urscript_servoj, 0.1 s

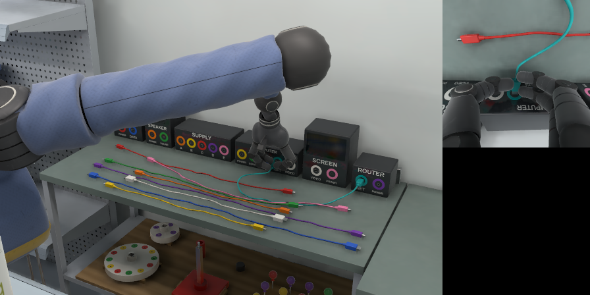R joints 109 46 -123 102 -53 -1 43, 860 -295 42, 29 12 -95, -22 97 6, 5, tips 0 -16 159, 15 10 161, -15 15 162. Torso joints 675. Base. Camera -396 -1181 824, 68 60 -42, 65 -76 -2
servoj([1.8997, 0.8035, -2.1484, 1.7739, -0.9218, -0.0170, 0.7445])
rq_move(246)
set_thumb([0.000, -0.016, 0.159])
set_index([0.015, 0.010, 0.161])
set_middle([-0.015, 0.015, 0.162])
set_torso([0.675])
set_base([0.000, 0.000, 0.0000])

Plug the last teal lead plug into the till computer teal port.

servoj([1.8957, 0.8016, -2.1479, 1.7679, -0.9188, -0.0177, 0.7417])
rq_move(255)
set_thumb([0.000, 0.009, 0.142])
set_index([0.015, -0.010, 0.148])
set_middle([-0.015, -0.009, 0.148])
